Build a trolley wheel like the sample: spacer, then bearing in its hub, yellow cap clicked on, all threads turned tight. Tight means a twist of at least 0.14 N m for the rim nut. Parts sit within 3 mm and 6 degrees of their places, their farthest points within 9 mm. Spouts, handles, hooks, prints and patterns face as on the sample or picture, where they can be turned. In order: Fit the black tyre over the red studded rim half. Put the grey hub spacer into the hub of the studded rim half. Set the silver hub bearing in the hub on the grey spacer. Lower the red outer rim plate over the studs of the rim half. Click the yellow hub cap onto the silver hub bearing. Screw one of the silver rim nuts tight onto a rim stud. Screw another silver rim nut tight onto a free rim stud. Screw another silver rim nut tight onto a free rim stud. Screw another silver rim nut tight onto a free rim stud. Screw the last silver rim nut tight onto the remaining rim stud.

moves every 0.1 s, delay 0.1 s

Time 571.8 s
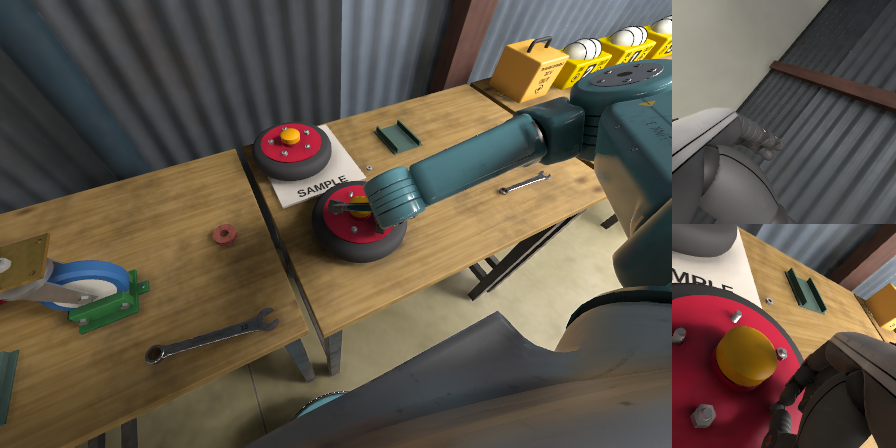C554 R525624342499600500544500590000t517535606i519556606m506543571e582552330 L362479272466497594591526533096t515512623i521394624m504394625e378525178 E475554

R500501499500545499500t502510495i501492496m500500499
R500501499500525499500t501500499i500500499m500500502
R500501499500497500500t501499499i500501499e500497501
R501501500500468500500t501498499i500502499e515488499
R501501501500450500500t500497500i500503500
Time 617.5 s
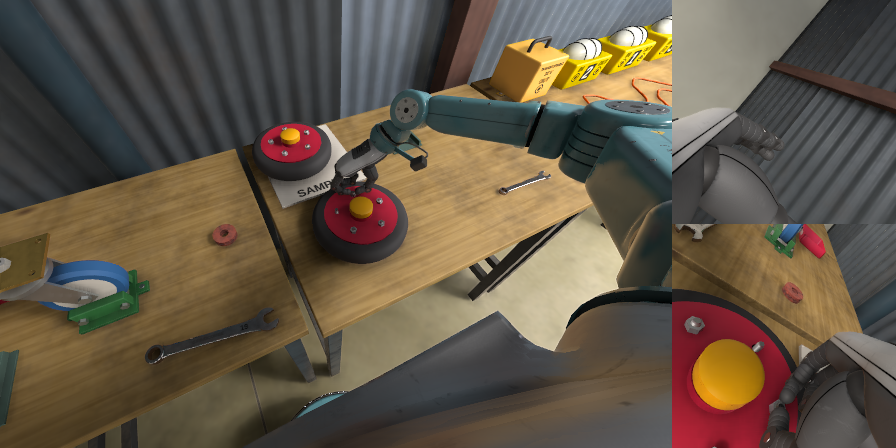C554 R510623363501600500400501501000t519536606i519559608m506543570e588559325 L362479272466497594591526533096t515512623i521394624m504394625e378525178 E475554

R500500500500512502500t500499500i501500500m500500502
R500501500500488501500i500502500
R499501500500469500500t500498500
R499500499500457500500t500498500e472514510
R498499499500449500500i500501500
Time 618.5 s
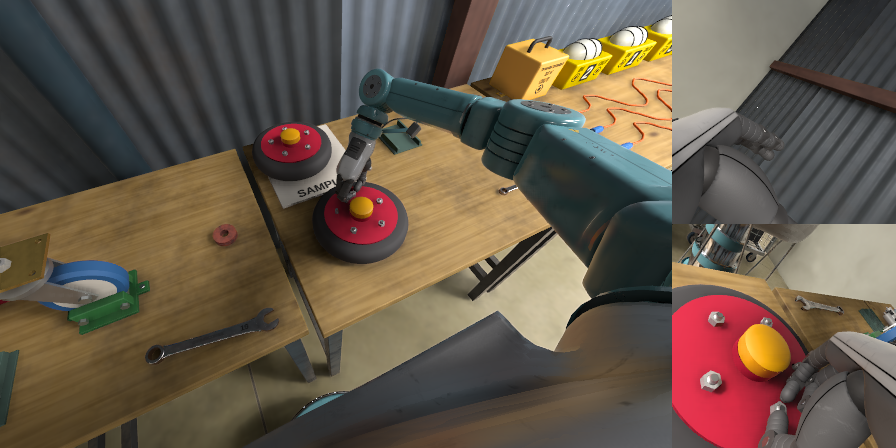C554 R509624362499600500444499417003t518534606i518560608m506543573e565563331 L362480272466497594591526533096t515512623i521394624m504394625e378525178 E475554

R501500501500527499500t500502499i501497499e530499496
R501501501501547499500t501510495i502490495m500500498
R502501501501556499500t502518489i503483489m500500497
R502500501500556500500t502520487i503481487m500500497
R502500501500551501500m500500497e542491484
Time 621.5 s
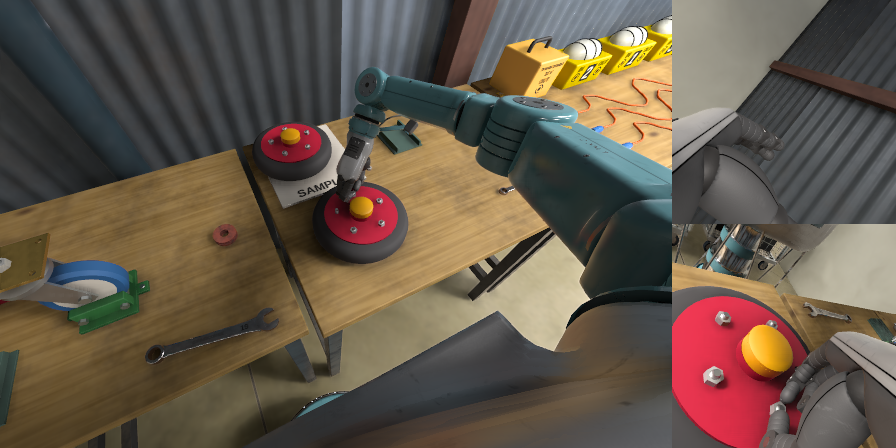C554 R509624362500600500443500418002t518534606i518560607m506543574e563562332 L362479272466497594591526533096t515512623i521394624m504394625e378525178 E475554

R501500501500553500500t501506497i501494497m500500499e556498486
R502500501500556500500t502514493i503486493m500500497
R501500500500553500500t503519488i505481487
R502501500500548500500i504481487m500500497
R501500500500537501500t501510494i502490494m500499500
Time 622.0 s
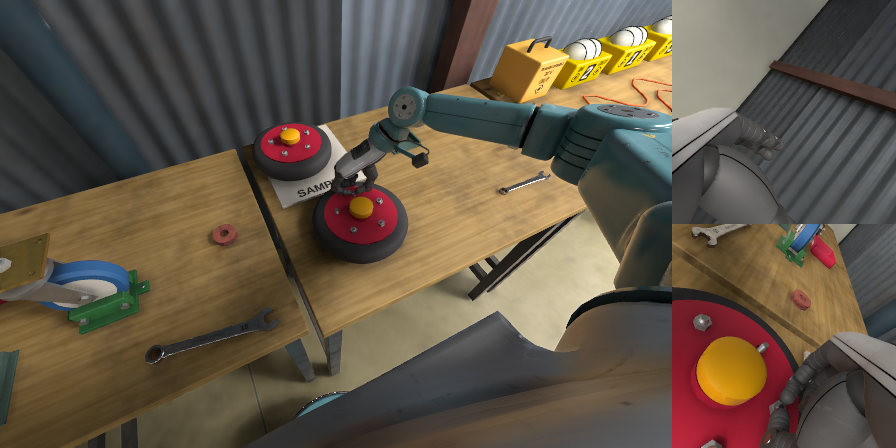C554 R510624363501600500400501494000t518536606i518559608m506543570e586561326 L362479272466497594591526533096t515512623i521394624m504394625e378525178 E475554

R500500500500520502500t500500499i500500499m500500502
R500501500500498501500t500499500i500501500
R500501500500476500500t500498500i500502500
R499500500500461500500i500502500
R498500499499451500500e464505515
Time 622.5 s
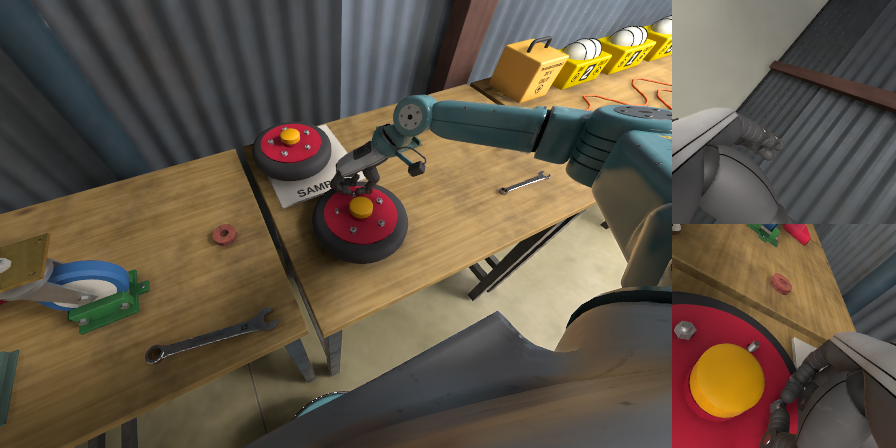C554 R510624363500600500400500497002t518535606i518560608m507543572e590560324 L362479272466497594591526533096t515512623i521394624m504394625e378525178 E475554

R498500499500446500500i500501500
R498499499500443500500m500500501
R499499499500445500500t500502500i500498500m500500502
R500499499500462500500t500501500
R500500500500485499500t500508497i501492497m500500499
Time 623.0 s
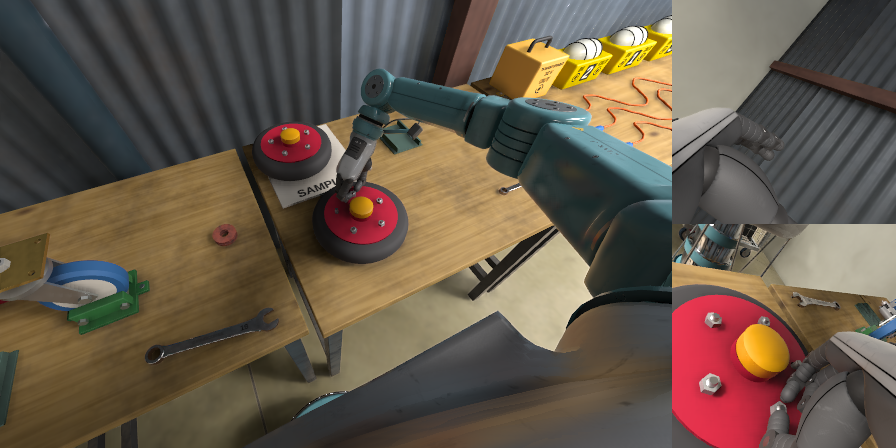C554 R509623362499600500443499418003t518534606i518561608m507543573e566562331 L362479272466497594591526533096t515512623i521394624m504394625e378525178 E475554

R501501501501516499500t500499500i500497500m500501501e517498498
R501501501501541499500t501507497i501494497m500500499
R502501501500554499500t502515492i503487492m500500497
R502501501500557500500t503521488i504482487
R502501501500554501500t502519488m500500497e548492484
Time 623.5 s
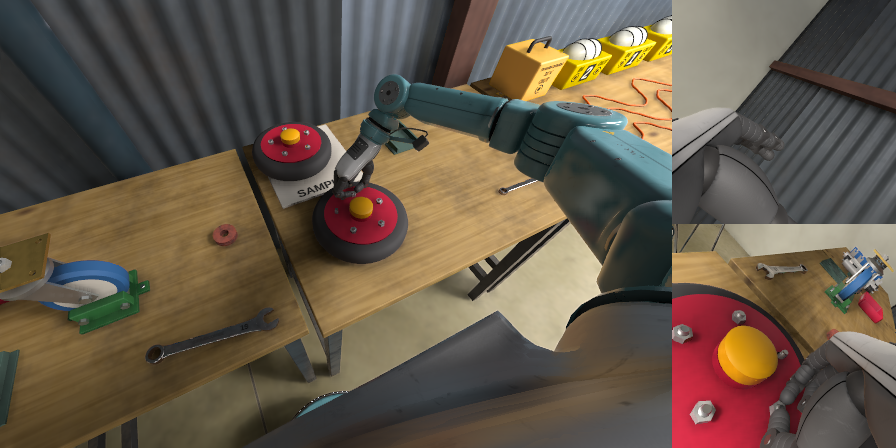C554 R509624363501600500411501455001t518535606i518559608m507543571e576562329 L362480272466497594591526533096t515512623i521394624m504394625e378525178 E475554

R502501501500550500500i504482488m500500497
R501501500500539501500t501511494i502489494m500500499
R500500500500522501500t500501500i500499500m500500501
R500501500500500501500t500499500i500501500
R500501500500478500500t500498500i500502500
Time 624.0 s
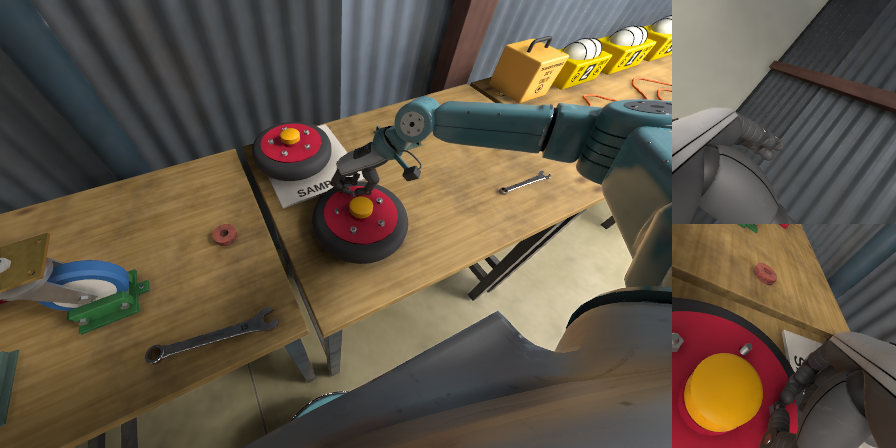C554 R510623363500600500402500518001t518535606i518559608m507543569e592558323 L362479272466497594591526533096t515512623i521394624m504394625e378525178 E475554

R499501500500463500500t500497501i500503500
R498500499500453500500t500498500
R498500499500446500500
R499499499500443500500t500499500m500500502e445501517
R499499499500444500500t500501500i500498500m500500504
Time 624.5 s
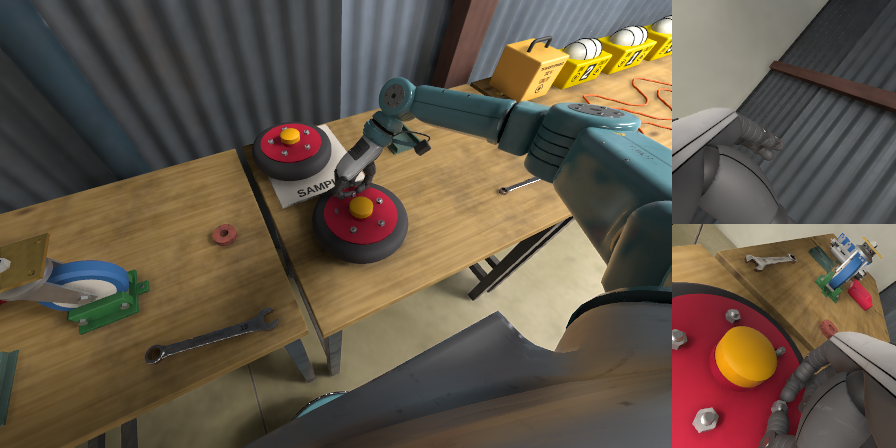C554 R510624362500600500416500446005t518533606i518562608m507543570e579562328 L362479272466497594591526533096t515512623i521394624m504394625e378525178 E475554

R499498499500460500500i500498499
Rt501508496i501492496m499500500
R501500501500513499500t500503500i500497500m500500501
R501501501500539499500t500506497i501494498m500500499e542500493
R501501501500553499500t501513493i502490495m500500498
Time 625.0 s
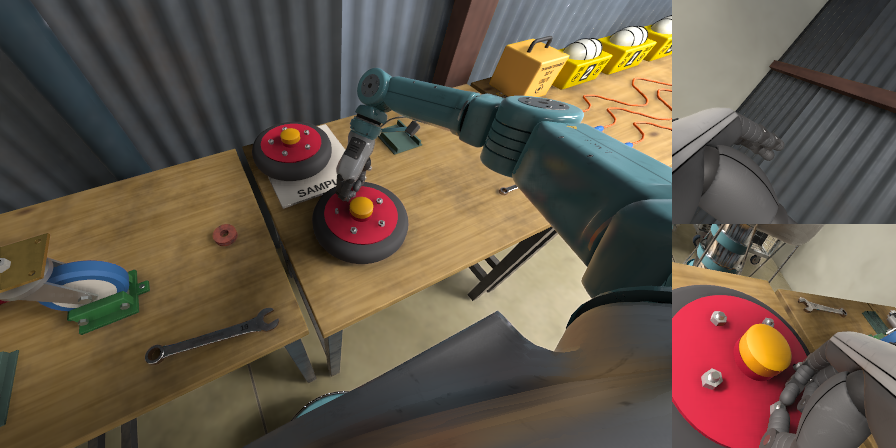C554 R509624362500600500436500423000t518535606i519557606m506543573e564562332 L362479272466497594591526533096t515512623i521394624m504394625e378525178 E475554

R502501501500557500500t503519487i504484489m500500497
R501501501501554500500t503518488i503485490m500500497
R501501501501549500500t503518489i503485491m500500497
R501501501500541501500t502512494i502490495m500500498e526489490
R500501501500525502500t500503499i501497499m500500501
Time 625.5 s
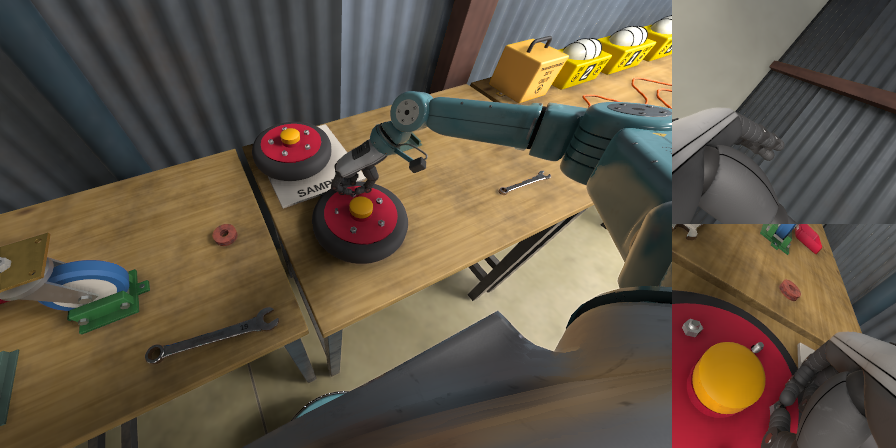C554 R510623363501600500400501504000t518536606i519556606m506543569e588560325 L362479272466497594591526533096t515512623i521394624m504394625e378525178 E475554

R500501501500506501500t500499500i500501500
R500502501500483500500t500498500i500502500
R499501500500465500500t500497500i500503500
R499501499500454500500
R499501499500447500500i500503501
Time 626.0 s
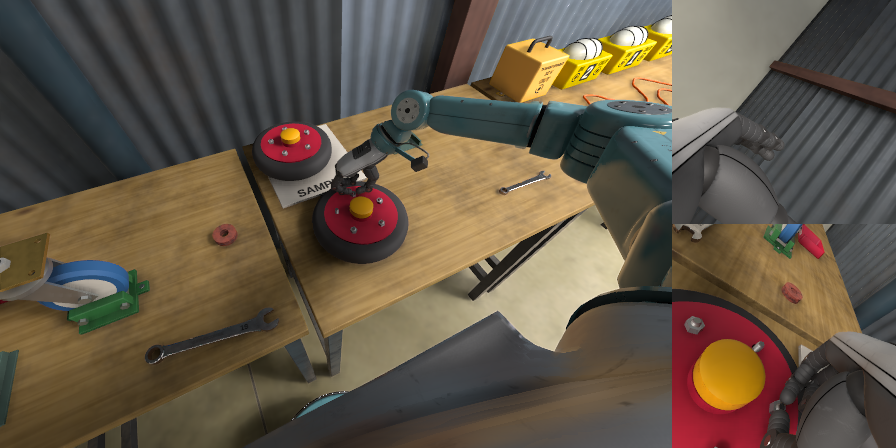C554 R510623363501600500401501485002t518534606i519558606m506543571e588559325 L362479272466497594591526533096t515512623i521394624m504394625e378525178 E475554

R499500499500444500500
R499500499500443500500i499503502m500500503e440498515
R499500499500456500500t500501500
R499499500500477500500t501506497i500495498m500500502
R501500500500507499500t502514493i502487493m500500498
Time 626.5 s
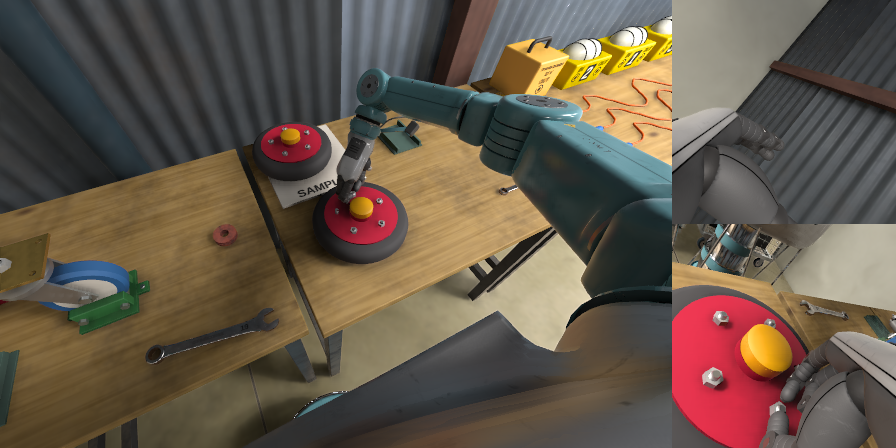C554 R509624362499600500447499415004t518533606i518561608m506543573e564561332 L362480272466497594591526533096t515512623i521394624m504394625e378525178 E475554

R501501501500535499500t499500500i500498500m500500501
R501501501500551499500t501507497i501496499m500501500e555500488
R502500501501557500500t502515492i502489494m500501498
R501501501500555500500t503520488i503485490m500500497
R501501500500550500500t503518488m500500497
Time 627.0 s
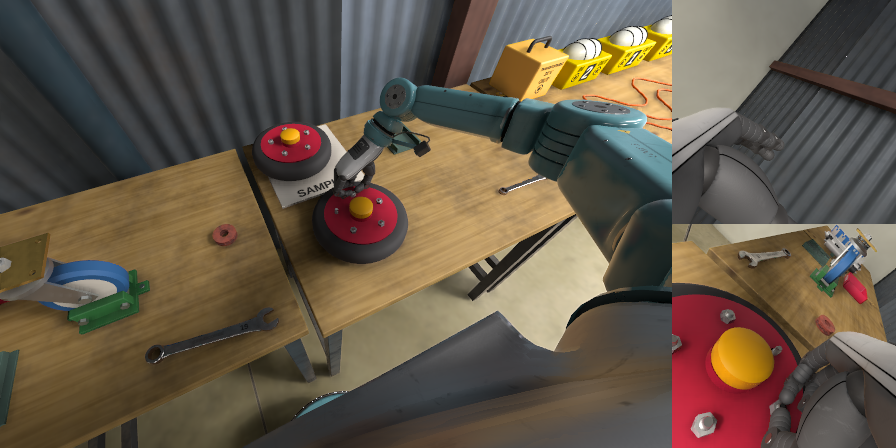C554 R510624363501600501405501468000t518537606i521557606m507544572e580561328 L362479272466497594591526533096t515512623i521394624m504394625e378525178 E475554

R501501500500544501500t502515491i501486492e528488489
R500501501500528502500t502505498i501495498m500501500
R500501501500510501500t501499500i501500500m500500502
R500501501500487500500t501498500i502502500
R499501500500468500500t500497500i500503500m500500501e482513506
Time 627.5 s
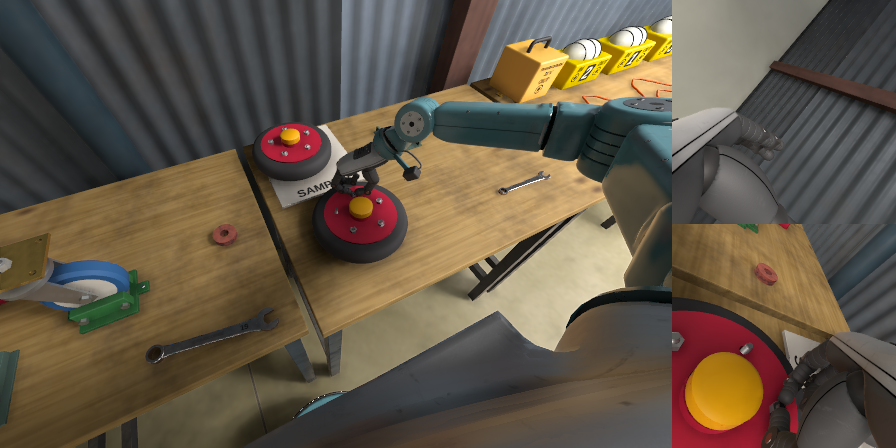C554 R510624363501600500401501515000t518536606i520557606m507544571e592558324 L362480272466497594591526533096t515512623i521394624m504394625e378525178 E475554

R498500499500456501500i500503500
R498500498500449501500
R499500499500444500500
R499500499500442500500
R499499499500452500500t500503500i498498502m500500503
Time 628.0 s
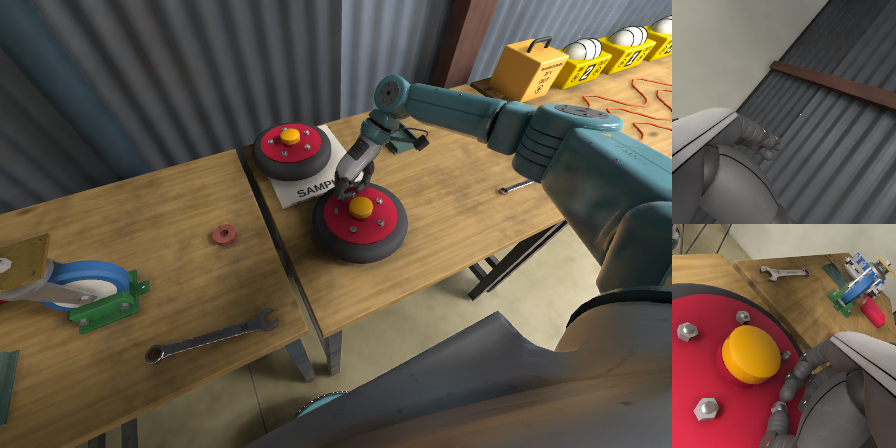C554 R510624362500600500423500436004t518534606i520560606m506544571e575563329 L362480272466497594591526533096t515512623i521394624m504394625e378525178 E475554

R500499500501473500500t500504498i498498500m500500502
R501500501501501499500t500499500i498501501m500500503
R501501501501529499500t500502499i500499500m500500501e533500495
R501501501500549499500t501510495i502491496m500500498
R501500501500557500500t502518490i503483490m500500497
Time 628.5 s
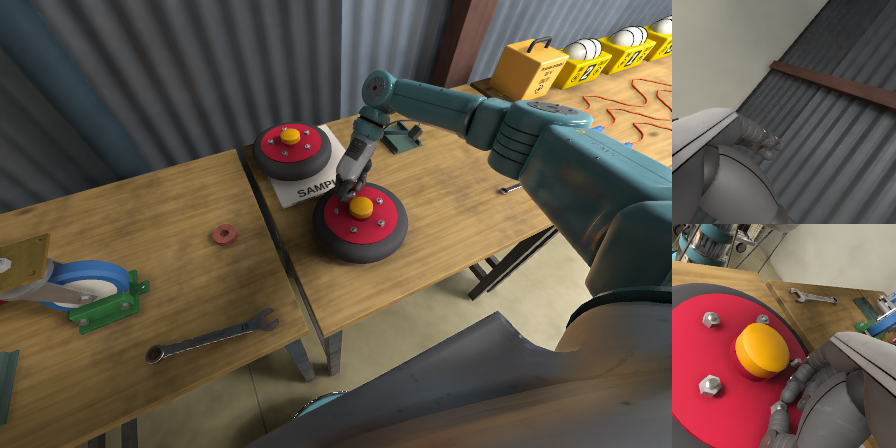C554 R510624363500600500428500431002t518535606i518560607m507544574e567563331 L362480272466497594591526533096t515512623i521394624m504394625e378525178 E475554

R501500501500556500500t503521487i504480487m500500497e552494483
R502500500500551500500m500500497
R502500500500546501500t501517490i502483490
R501500499500531501500t500506497i501493497m500499500
R500500499500512501500t500499500i501501500m500500502
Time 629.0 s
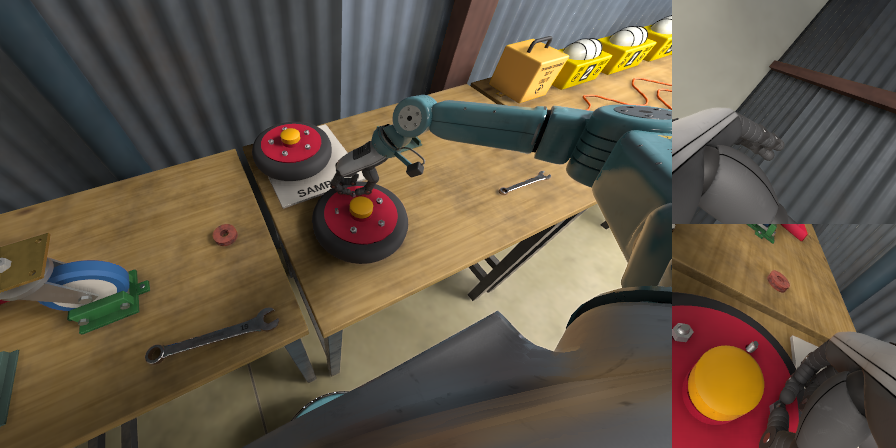C554 R510624363501600500401501513001t519536606i519559608m507544570e590560324 L362479272466497594591526533096t515512623i521394624m504394625e378525178 E475554

R500501499500488500500t500498500
R500501499500469500500t500497500i501503500
R499500500500457500500i500502500
R498500500500449501500
R498499500500445501500e449502518
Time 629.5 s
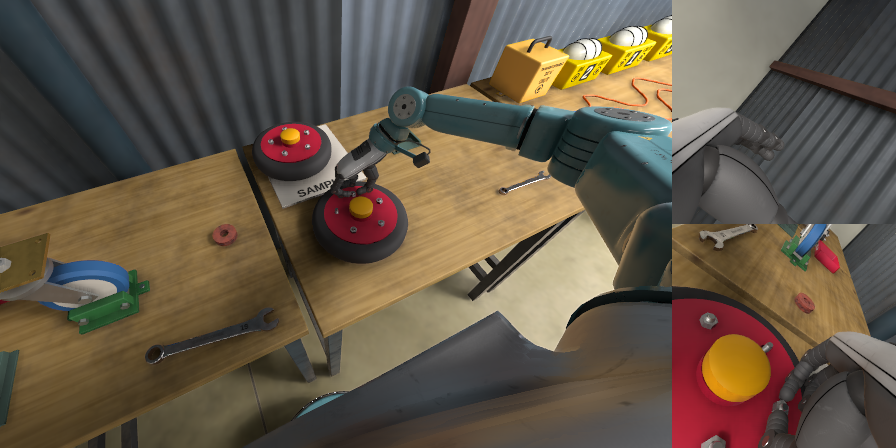C554 R510624363501600500404501473005t519533606i520562608m507544572e586562325 L362479272466497594591526533096t515512623i521394624m504394625e378525178 E475554

R499499499500443500500i499501500m500500501
R499498499501451500500t499499500m500500502
R499499499500472500500
Ri499500500
Rm500500501
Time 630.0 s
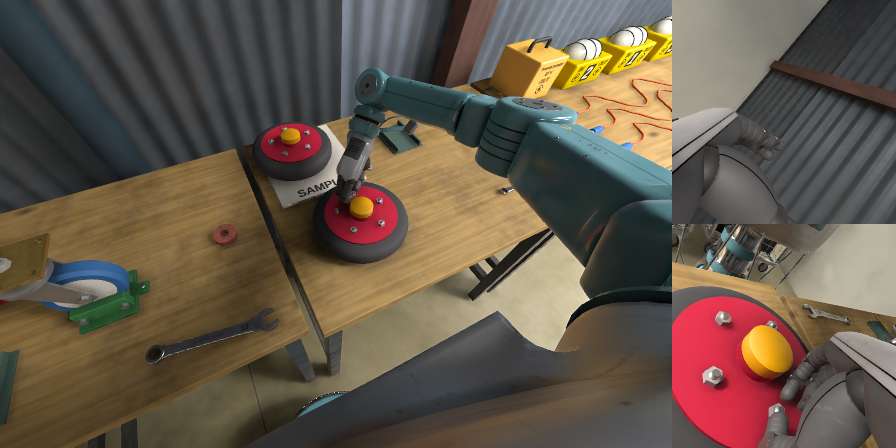C554 R509624362499600499448499415006t518532606i519562608m507544573e563562332 L362480272466497594591526533096t515512623i521394624m504394625e378525178 E475554

R501501501501500499500
hold
R500500500t500502500i500498500
R500500500500499500500t500501499i500499499
R500500501500498500500t501508497i502493497m500500499
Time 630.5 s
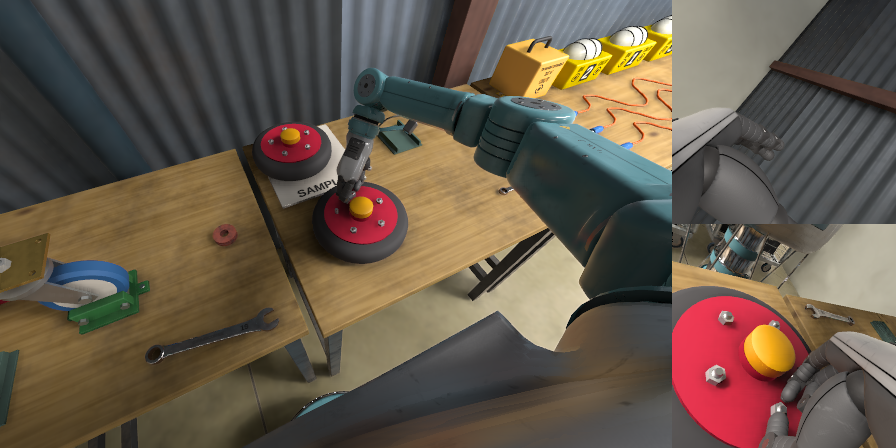C554 R509624362500600500448500415005t518533606i518562608m507544574e562562332 L362479272466497594591526533096t515512623i521394624m504394625e378525178 E475554

R500500501500499500500t500503500i501496500m499500500
R500500500500502500500t501504498i501495498
R500501500500519500500t501511494i502489494m500500497
R500501501500540500500t502519488i503482487e544501492
R501501501500553500500
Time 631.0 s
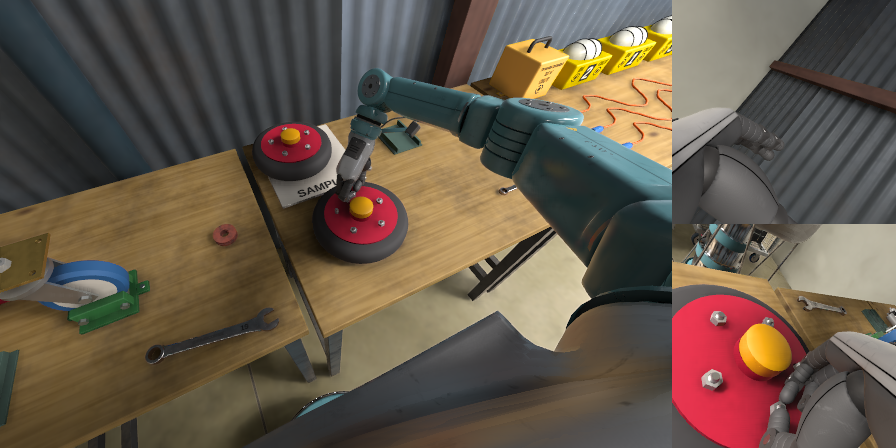C554 R509624363500600500435500424001t518535605i520559607m506544572e564563332 L362480272466497594591526533096t515512623i521394624m504394625e378525178 E475554

R502501501500556500500t502521487i502480487m500500497
R501501501500553500500t503520488i503481488m500500497
R502501501500549500500t503519488m500500497
R501501501500540501500t501512493i501488493m500500499e526489490
R500501501500524501500t500502499i501498499m500500501
